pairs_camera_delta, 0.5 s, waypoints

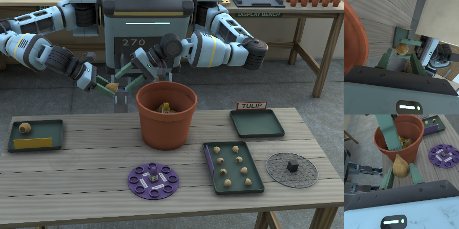R -220 -87 1498, 76 46 46, 13 58 -80, 41. L -169 -118 1484, -80 58 17, -57 -62 -54, 50. Base. Camera 1780, 5 -82 -58

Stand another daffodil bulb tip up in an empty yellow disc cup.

R: position x=+0 y=+0 z=+0 rotation rx=-0.3 ry=-0.1 rz=-0.1 grip=-2 | L: position x=-40 y=+23 z=+12 rotation rx=-1.1 ry=-2.2 rz=+1.5 | base forward=+0 left=+0 turn_left=+0.0
